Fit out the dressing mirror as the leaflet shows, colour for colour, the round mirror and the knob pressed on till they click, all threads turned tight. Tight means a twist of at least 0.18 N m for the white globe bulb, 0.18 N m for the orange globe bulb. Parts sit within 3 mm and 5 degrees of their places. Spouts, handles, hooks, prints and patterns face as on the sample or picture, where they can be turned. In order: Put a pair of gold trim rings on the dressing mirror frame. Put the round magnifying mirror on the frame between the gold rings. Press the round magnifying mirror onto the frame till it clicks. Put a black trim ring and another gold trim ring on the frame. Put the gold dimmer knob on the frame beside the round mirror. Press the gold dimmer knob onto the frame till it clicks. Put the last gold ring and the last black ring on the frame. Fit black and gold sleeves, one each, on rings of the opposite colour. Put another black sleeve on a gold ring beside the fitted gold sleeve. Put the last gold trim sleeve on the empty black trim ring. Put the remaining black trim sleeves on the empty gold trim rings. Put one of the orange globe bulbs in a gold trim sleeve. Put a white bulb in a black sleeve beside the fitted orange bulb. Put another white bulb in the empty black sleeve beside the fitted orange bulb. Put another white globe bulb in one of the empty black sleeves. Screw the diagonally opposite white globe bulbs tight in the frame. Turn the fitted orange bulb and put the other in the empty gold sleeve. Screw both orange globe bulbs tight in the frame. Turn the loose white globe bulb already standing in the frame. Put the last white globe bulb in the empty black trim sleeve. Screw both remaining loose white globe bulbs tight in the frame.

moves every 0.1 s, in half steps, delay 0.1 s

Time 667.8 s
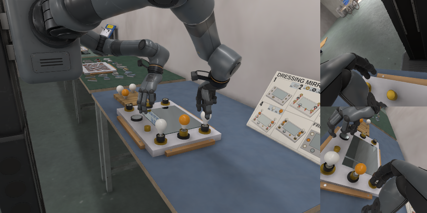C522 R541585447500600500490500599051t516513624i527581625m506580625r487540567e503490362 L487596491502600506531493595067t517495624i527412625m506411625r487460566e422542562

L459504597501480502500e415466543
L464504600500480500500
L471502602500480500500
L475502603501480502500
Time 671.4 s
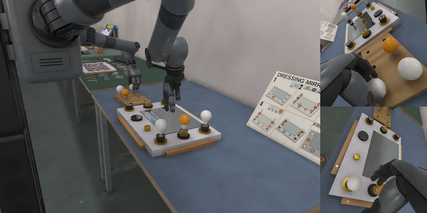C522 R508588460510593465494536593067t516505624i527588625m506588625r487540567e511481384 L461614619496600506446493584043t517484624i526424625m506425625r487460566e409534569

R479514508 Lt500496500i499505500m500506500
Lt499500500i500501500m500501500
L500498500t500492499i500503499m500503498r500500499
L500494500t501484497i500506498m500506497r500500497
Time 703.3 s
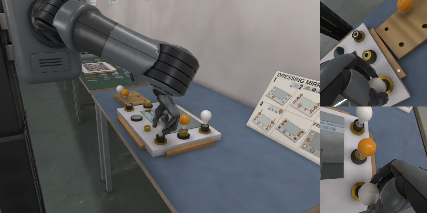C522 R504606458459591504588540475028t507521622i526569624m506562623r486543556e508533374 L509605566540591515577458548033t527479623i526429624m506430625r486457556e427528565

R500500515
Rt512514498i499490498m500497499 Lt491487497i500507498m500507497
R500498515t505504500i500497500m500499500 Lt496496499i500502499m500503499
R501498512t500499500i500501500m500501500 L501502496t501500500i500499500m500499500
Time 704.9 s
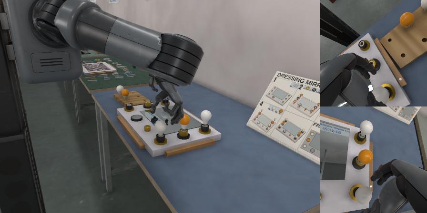C522 R507592461459591496591540492068t516505623i527588625m506589624r487540566e510526374 L500595569533593516576464554067t517495624i527412625m506411624r487460566e420521570

R538474524501450502500 L413504539492478515500
R545482527501448502500 L413506539492478515500
R549490526500448500500e511480518 L413506539492478515500
R547496526500450500500 L413508539492478515500
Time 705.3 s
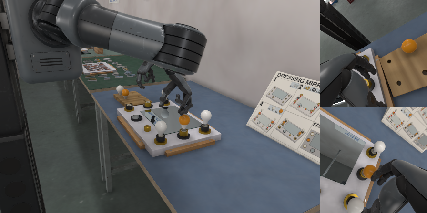C522 R516588466463591480587541527067t516505623i527588625m506589624r487540566e512522377 L481596578520597514569475568067t517495624i527412625m506411624r487460566e408519573

R545500527500450500500 L412508540491478513500
R543502527502450499500 L413508539491478513500
R540508522502452499500 L417510536489478513500
R532516516500460500500 L424514534491480511500e471486502
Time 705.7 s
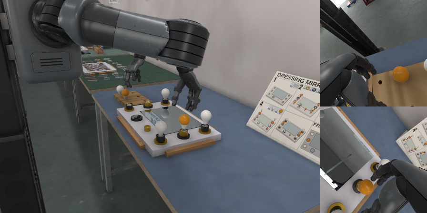C522 R526588471473591468571541557067t516505623i527588625m506589624r487540566e514521382 L462598587509599510558487580067t517495624i527412625m506411624r487460566e397516574

R517512510500476500500 L443516527492484509500
L463516517495490505500
L481512507497494503500
L494504502
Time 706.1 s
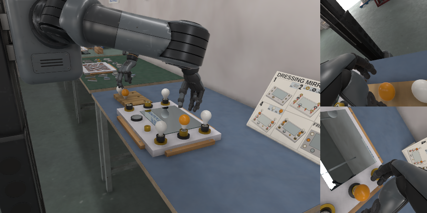C522 R529590473477591465565541564067t516505623i527588625m506589624r487540566e514521383 L452601591504600506551493585067t517495624i527412625m506411624r487460566e394515574

R499500498
hold
R500504500t500503500i500498500m500497500 L500504500t500499500i500503500m500503500
R498522499t500506500i500496500m500495500 L499520498t500497500i499505500m500505500
R496540499m500495500 L499536498i499505500m500505500
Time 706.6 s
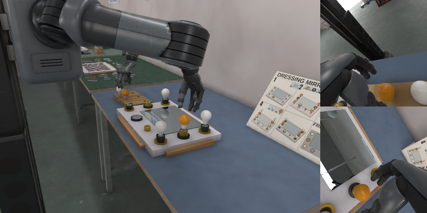C522 R529591472477591466565541564064t516506623i527587625m506587624r487540566e514522383 L452602591504600506551493586065t517495624i527413625m506413624r487460566e395516574

R496550499t500505500i500496500m500495500 L499546498t500497500i500505500m500505500
R498550501t500504500i500496500m500495500e498516507 L500546500t500497500i500505500m500505500
R498540501t500504500i500496500m500495500 L500534500t500497500i500505500m500505500
R498526501t500504500i500495500m500495500 L500522500t500496500i500505500m500505500
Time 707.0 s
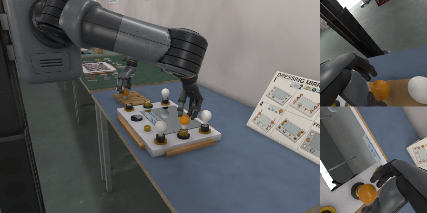C522 R528601472477591465565541564052t516512623i527582625m506581624r487540566e514526385 L452612590504600505551493586055t517491624i527420625m506419624r487460566e397521573

R499514498t500504500i500495500m500495500 L499512498i500505500m500505500
Rt500504500i500495500m500495500 Lt499496500i500505500m500505500
Rt500499500i499495500m500495500 Lt499496500i500505500m500505500
R500500500500504500500i499494500m500496500 Lt500496500i500505500m500505500
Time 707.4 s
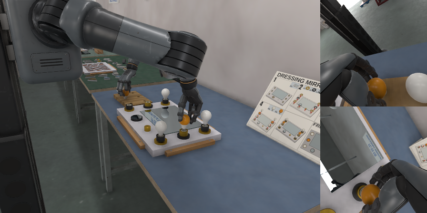C522 R528604472477591466565541564043t516515623i526576625m506574624r487540566e514527385 L452614590504600506551493586044t517487624i526426625m506426624r487460566e398522573

R501500498500524500500i499494500m500496500 Lt500495500i500505500m500505500
R503500497500550500500i499494500m500496500 Lt500500499i500500499m500505500
R502500493499578498500i500499499m500496500 Li500499500m500505500
R503500489499600498500m500495500 Lt501491499i500504499m500502499
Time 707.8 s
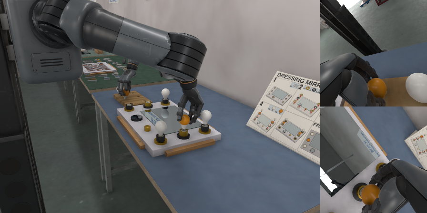C522 R528604472468591473580541544040t516514623i526570625m506569624r487540566e513530385 L452614590504600506551493586040t516486624i526428624m506431625r487460566e398522573

R501500489500606500500t501506500i500495499m500499500e495518505 L500498500t501483498i499508499m500504498r500500497
R497500488500606500500t501513499i499491499m500496498r500500498e496516507 L500494500t501486499i499506499m500503498
R495500491499608498500t501520497i499488498m500493497r500500497 L500484500t501486498i499507499m500505498r500500497
R493500491499608498500t501520496i499487497m500491496r500500497 L499472498t501486498m500506498r500500497
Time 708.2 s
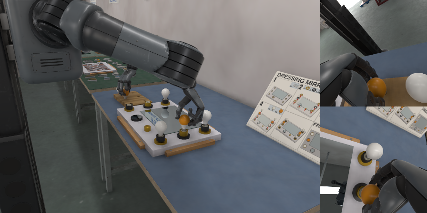C522 R528604471459591504587541474037t517516624i526570625m506568624r487540565e511535386 L452613590504600506551493586037t517484623i526429625m506431624r487460564e397521573

R493500491500610500500t502521496i499486497m500490497r500500497 L506456492500492500500r500500497
R491500492498604501500r500500497e491528511 L515446485500482500500r500500497
R492500494498588501500m500491497r500500497e493520510 L533452470500468500500i499508498r500500497
R493500496500564500500r500500497 L548466457500456500500t502485498
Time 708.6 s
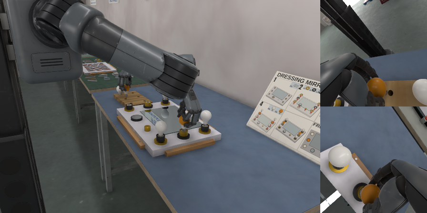C522 R527604471474591532542541419036t516516624i526569625m506567624r487540561e509541388 L455603588503600507543493590037t516483623i526429625m506431624r487460560e395516574

R496500499500536500500 L558474448500452500500r500499498
Rt503521496r500501498 L560478448500450500500t502483497i499509498m500507498
R498500499 L559482446498450499500t502482497m500508498r500499499
Rt503519497i499488497m500493498r500501498 L558482448498450499500t502480496i499510498m500508497r500499499e504492501
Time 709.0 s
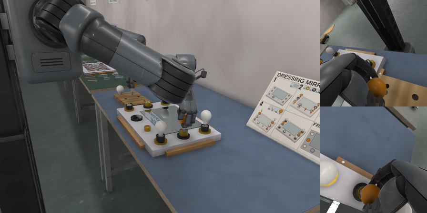C522 R527604470482591538523541412036t516516624i526569625m506567624r487541558e508542388 L468598577500600508508492599036t516483624i526430624m506431624r487459558e396515574

Rt502521496i499486496m500492497r500501499 L557482446500450500500r500499499e504490501
Rr500501499 L557484446499450498500r500499499e504492501
Rr500501499 L558486448499452498500
Ri499487497 L557488451499454498500
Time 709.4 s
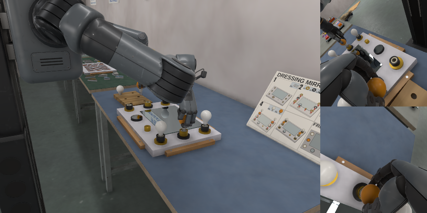C522 R527604470482591538523541412036t517516624i526569625m506567624r487542557e508542388 L480595565498600507471493595036t516483623i526429625m506431624r487458557e397514574

L546494458499460498500
L531502470499470498500
L516504483499484498500
Lt502483497i499509498m500507498r500499500
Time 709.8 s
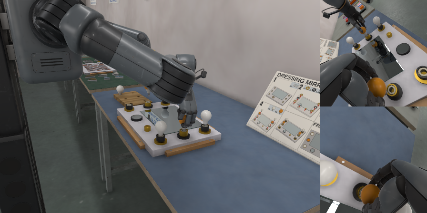C522 R527604470482591538523541412036t517516624i526569625m506567624r486543556e508542388 L489594557496600506446493584036t516483623i526429625m506431624r486458556e398514574

Lt501487498i499508498m500505498
hold
hold
Lm500505499
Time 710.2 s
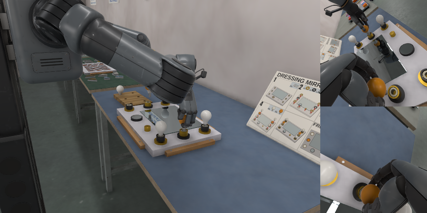C522 R527604470482591537523541412036t517516624i526569625m506567624r486543556e508542388 L490594557496600506446493584037t516484623i526430624m506431624r486457556e398514574

Rt501511499i499493499m500496499 L497504497501500502500
R500498500t500501500i500499500m500499500 L493512491501500504500
R501498502t500499500i500501500m500501500 L492518488502500506500
Rt500499500i500502500m500502500 L493520490504500507500
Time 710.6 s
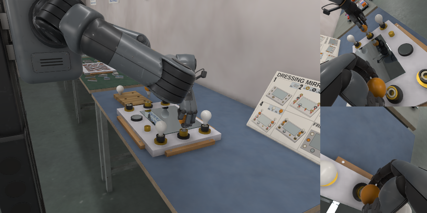C522 R527604470482591537523541412039t516514624i526571626m506568625r486543556e508542388 L489597556494600506446491584037t516483623i526430624m506431624r486457556e398515574

Rt500498500i500502500m500502500 L494518493
Rt500497500i500502500m500502500 L498516499501500502500
R502500501500488500500t500493499i501511499m500512499r500499504 L498516499
R504500501500464500500t500496500i501510499r500499505 L500516500
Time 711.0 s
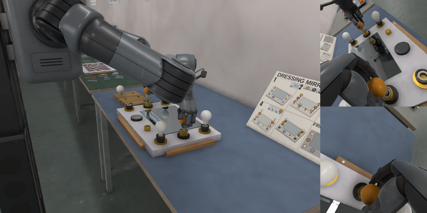C522 R527604471480591537526541413047t516511624i526576625m506573625r487542557e509542388 L488601555491599507446489583037t516483623i526430624m506431624r486457556e399517574

R505500503500438500500t500499500i501506499m500508500r500500506 L500516500
R507500504500414500500t500503500r500499505 L500514500
R507498504500402500500r500499505e512468492 L500512500500512500500
R506498507500398500500 L499506498500534500500
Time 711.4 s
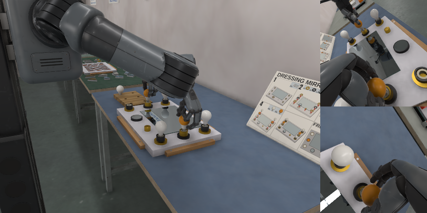C522 R528604471463591519571541442054t516511623i527582624m506581625r487541565e511537387 L488604555492599508449489585037t516484623i526430624m506431624r486457556e401519574

R505500509500396500500 L498504499500556500500t502485498m500506498e536510496
R502502508500396500500 L498504499500578500500t502483497i499509498m500507498
R500500508501396502500e507472490 L496504499502590501500t503481497i499510498
R498500509501396502500e508470491 L496504499502594501500t502480497m500508498
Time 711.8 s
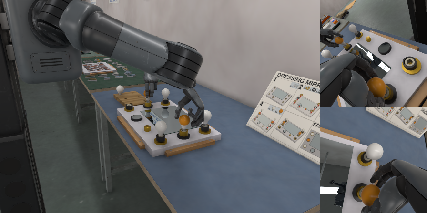C522 R528604472461591487591541510054t516512623i527582624m506581625r487541566e512532386 L487604554497599511500489599036t517483623i526430624m506432624r486457556e410522572

R498500509501396502500 L494504500501596502500
R496500507501398502500 L494504500501596502500
R496498507502398499500 L494504502501594502500
R491498507502396499500 L494504502501596502500e540498487
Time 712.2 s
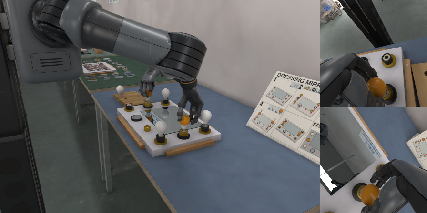C522 R528604473481591463557541571054t516512623i527582624m506581625r487541566e514527385 L487604554505599510565489575036t517483624i526430624m506432624r486457556e421524569

R491500505500396500500 L495504504500596500500
R492500502501398502500 L495504504500594500500
R492500500501398502500e507478509 L497504503502594499500
R491500498500396500500e507476510 L497504505502596499500
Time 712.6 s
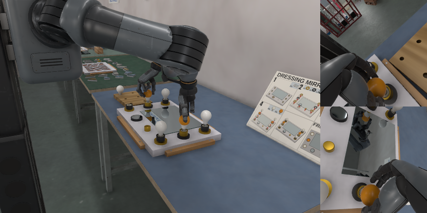C522 R527604473512591461490540591054t516512623i527582624m506581625r487541566e515523386 L486604555511599505598488514036t517483624i526430624m506432624r486457556e425523567

R493500498500398500500 L497504503501586502500
R493500496500398500500 L499504502501568502500
R493500496500396500500 L499504502500544500500
R494500493498394501500 L498504501500520500500
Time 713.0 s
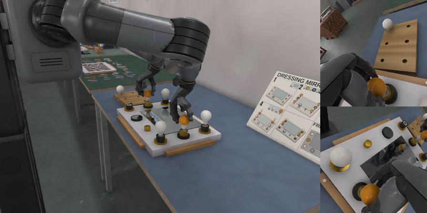C522 R526604473537591481429541558054t516512623i527582624m506581625r487541566e516520388 L486604555512599499593489465036t517483624i526430624m506432624r486457556e424522568

R498498492498396501500
R500500492500398500500e504492513
R500500492500396500500e504488515
R502500491500396500500e504490513
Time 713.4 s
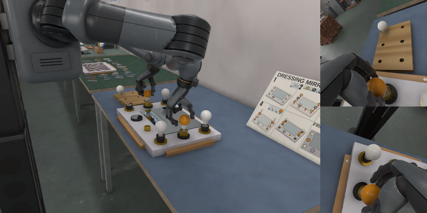C522 R526604472540591513409541491054t516512623i527582624m506581625r487541566e517518391 L486604555511599499592489462036t517483624i526430624m506432624r486457556e424522568

R504500491498396501500e503490512
R506500492498396501500
R507500494501398502500
R507500496501398502500
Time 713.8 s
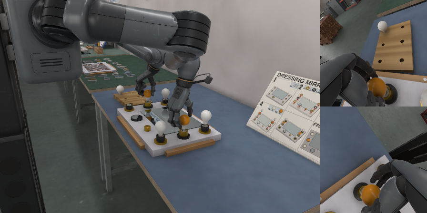C522 R526604471519591537442541429054t516512623i527582624m506581625r487541566e517517393 L486604555511599499592489462036t517483624i526430624m506432624r486457556e424522568

R508498498500406500500
R506500498500424500500e502486508
R504502499500452500500
R502500501499480498500
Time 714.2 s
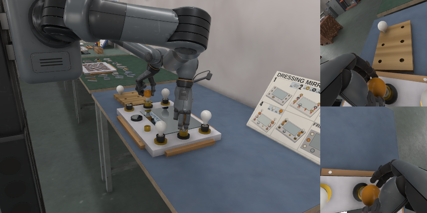C522 R527604471496591541490541409054t516512623i527582624m506581625r487541566e518514394 L486604555511599499592489462036t517483624i526430624m506432624r486457556e424521568

hold
R500500500500500500500
R500500500
hold
Rt500505500i500495500m500495500 L500504500t500490499i500505499m500504499
L501502502t499500500i500501500m500501500
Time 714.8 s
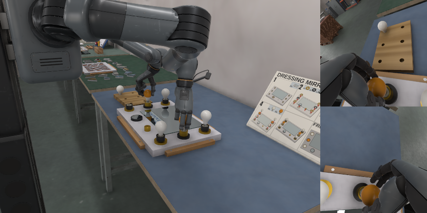C522 R527604471496591541492541409051t516513623i527580624m506580625r487541566e518514394 L486604555511599499592489462036t517484624i526430624m506432624r486457556e425522568

R499502502t500505500i500495500m500495500 Lt500501500i500499500m500499500
Rt500499500i500496500m500495500 L502500501t500501500i500498500m500498500
Ri500495500m500495500 Lt500501500i500498500m500498500
Rm500495500 Lt500502500i500497500m500497500
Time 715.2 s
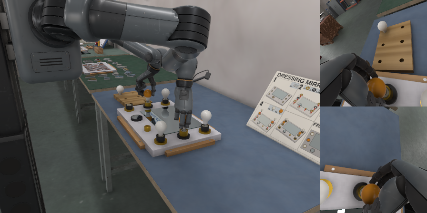C522 R526604471496591541491541409043t516514623i526574624m506573625r487541566e518515395 L486604555511599499592489462041t516486624i526427624m506429624r486457556e425522568

R499500498500512500500i500496500m500495500 L500500500499488498500t500506500i501492500m500488500r500502504
R496498499500536500500i500496500m500495500 L498498501499464498500t500503500i501492500m500489500r500503506
R494498502500562500500i500496500m500495500 L498500499499438498500t500501500m500493500r500502507
R493500504500586500500t501504500i500499500m500498499 L499500496499414496500t500499500r500501505e498504501
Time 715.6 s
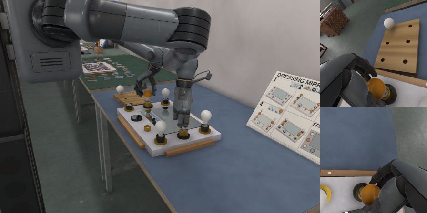C522 R526604471506591541468540414040t516513623i526570625m506568625r487541566e517516394 L486604555513599502598488487054t516489624i527419624m506418625r487460562e425523568

R492500509500600500500t501512499i500496499m500496498r500500499 L501500496498400494500r500500504
R492500509500604500500t502519497i499493498m500492497r500500497e498506494 L501498498498396494500
R494500508500602500500t502520497i499490498m500490497 L501500498498398494500t500499500
R495500510500602500500t501520496i499489497m500489496r500500497 L501500498500396494500r500500501
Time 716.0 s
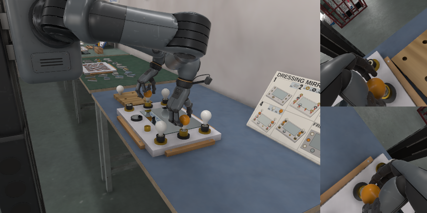C522 R526604472533591525418540460036t517517623i526570624m506568625r487541564e517518392 L487604555512599511579484559053t516489624i527419624m506418625r487460566e420523569

R496500509500604500500r500500497 L501500496503396495500e456494515
R499500511499602498500 L503500497503398495500
R501500510499602498500r500500497e497504490 L506500498503398495500
R503500510502602499500e498498484 L504500499503398497500
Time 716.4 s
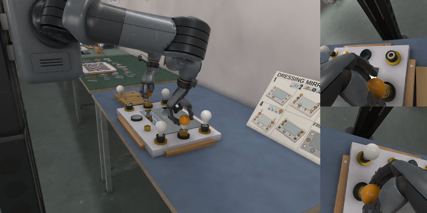C522 R526604473541591494414541529036t516516623i526570624m506567624r487541560e516520390 L487604554503598521514479597053t517488624i527419624m506418625r487460567e410522572

R505500509502604499500i499490498m500490497r500501497 L504500499504396499500
R507500509500602500500 L504500499506398498500e452480507
R508500506500602500500 L506498500506400498500
R509500504501600498500t501521496r500501499 L504500501504402501500
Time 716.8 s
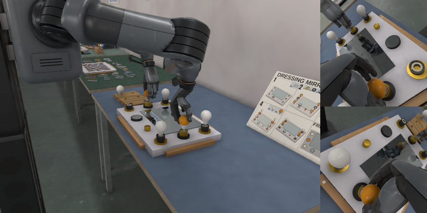C522 R527604473525591467459541582036t516516623i526569624m506567624r487542558e516521388 L488604555486597521442475577053t517488624i527419624m506418625r487460567e401518574

R509500504499600498500 L505502503504402501500
R509500502500602500500 L503502503503402503500
R510500499500604500500 L503500503503398503500
R510500497499604498500 L504500505504396505500e498512499
